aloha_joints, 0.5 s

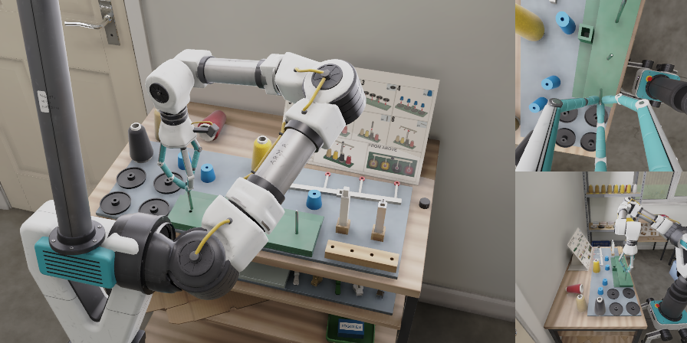R joints 130 29 -107 112 -69 79 97, 446 -14 127, 0 0 -100, -94 34 0, 3, tips 0 -10 199, 7 4 199, -5 2 199. Torso joints 196. Base. Camera -488 -485 1103, 70 22 -68, 26 -96 -4
[2.265, 0.500, -1.875, 1.947, -1.199, 1.377, 1.687, 0.02, 0.000, -0.010, 0.199, 0.007, 0.004, 0.199, -0.005, 0.002, 0.199, 0.196, 0.000, 0.000, 0.000]

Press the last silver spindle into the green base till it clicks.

[2.244, 0.511, -1.880, 1.964, -1.221, 1.347, 1.695, 0.00, 0.000, -0.006, 0.198, 0.001, -0.001, 0.197, 0.003, -0.002, 0.196, 0.196, 0.000, 0.000, 0.000]
